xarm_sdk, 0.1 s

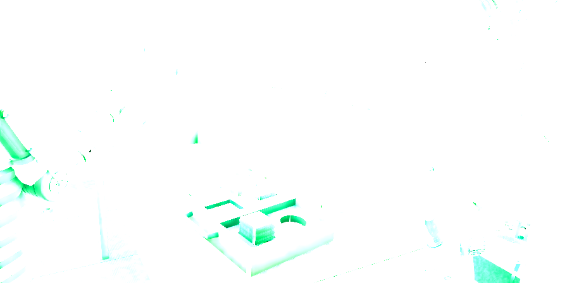R 552 -87 49, 55 5 -83, -9 100 0, 50, tips 15 2 124, 15 91 126, 6 44 74, -10 40 66, -22 39 60. Base. Camera -417 -859 495, 86 40 -31, 43 -90 2
arm.set_servo_cartesian([552.5, -87.1, 48.6, -179.8, 33.4, -174.7])
arm.set_gripper_position(446)
arm.move_thumb(15.0, 2.0, 124.1)
arm.move_index(15.2, 91.1, 125.7)
arm.move_middle(6.5, 43.8, 74.1)
arm.move_ring(-10.0, 40.4, 66.1)
arm.move_little(-21.6, 39.0, 59.9)
base.move(0.0, 0.0, 0.0)

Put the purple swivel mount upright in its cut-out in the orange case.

arm.set_servo_cartesian([557.9, -87.0, 32.3, -179.8, 33.5, -174.7])
arm.set_gripper_position(449)
arm.move_thumb(15.1, 2.1, 124.2)
arm.move_index(15.2, 90.9, 125.7)
arm.move_middle(5.7, 43.8, 73.7)
arm.move_ring(-10.1, 40.3, 65.4)
arm.move_little(-21.4, 39.1, 60.0)
base.move(0.2, -0.1, 0.0)
